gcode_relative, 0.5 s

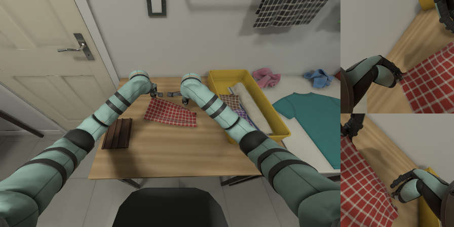R 570 -77 62, -10 2 -99, 98 -17 -11, 3, tips 9 31 103, 23 49 106, 2 45 104. L 609 88 67, 0 1 -100, -99 16 0, 0, tips 12 -39 101, 18 -47 105, 4 -46 103. Base. Head 0 46. Camera 144 0 551, 59 0 -81, 0 -100 0

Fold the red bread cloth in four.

T1 G91 G1 X6.3 Y-3.5 Z2.3 A0.5 B2.2 C0.9 S22.1
T1 M100 (thumb) 2.6 -9.4 0.1
T1 M100 (index) -2.7 9.8 0.2
T1 M100 (middle) 1.5 10.8 -0.1
T2 G91 G1 X-12.7 Y-4.1 Z23.3 A-0.1 B1.9 C-1.5 S0.0
